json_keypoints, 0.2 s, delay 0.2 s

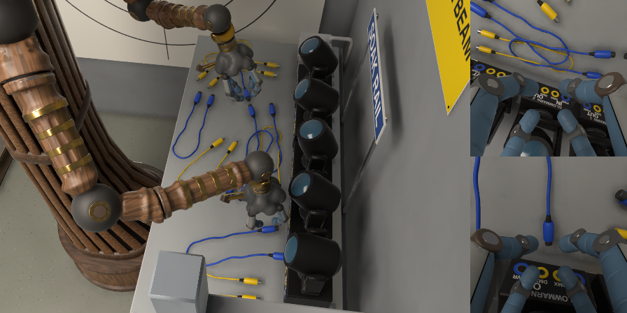R 670 -287 119, 14 3 -99, 50 86 9, 43, tips 0 -32 179, 31 0 179, 0 31 179, -31 0 179. L 562 97 256, 34 -10 -94, -83 44 -35, 43, tips 0 32 179, 31 0 178, 0 -31 178, -31 0 179. Base. Camera 632 -954 1391, -5 57 -82, 99 12 2
{"right": {"points": [653.4, -290.6, 237.6, 654.1, -314.5, 115.8, 685.6, -259.9, 121.8], "thumb": [0.0, -31.5, 178.9], "index": [31.5, -0.2, 178.5], "middle": [-0.2, 31.4, 178.9], "ring": [-31.2, 0.1, 178.5]}, "left": {"points": [521.2, 108.5, 367.9, 535.8, 110.7, 244.7, 588.5, 83.0, 266.7], "thumb": [0.0, 31.7, 179.0], "index": [31.4, 0.0, 178.5], "middle": [0.0, -31.3, 178.4], "ring": [-31.3, 0.0, 178.7]}, "base": [0.0, 0.0, 0.000]}

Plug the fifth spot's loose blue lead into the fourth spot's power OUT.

{"right": {"points": [655.2, -290.6, 232.5, 654.9, -314.1, 110.6, 686.6, -259.5, 116.5], "thumb": [0.0, -32.3, 178.9], "index": [32.0, -0.3, 178.6], "middle": [0.0, 31.0, 178.7], "ring": [-31.9, 0.3, 178.7]}, "left": {"points": [522.2, 108.4, 367.4, 536.7, 110.4, 244.2, 589.2, 82.9, 266.1], "thumb": [0.0, 31.8, 179.0], "index": [31.7, 0.0, 178.6], "middle": [0.0, -31.7, 178.6], "ring": [-32.0, 0.0, 178.5]}, "base": [0.1, 0.0, 0.000]}
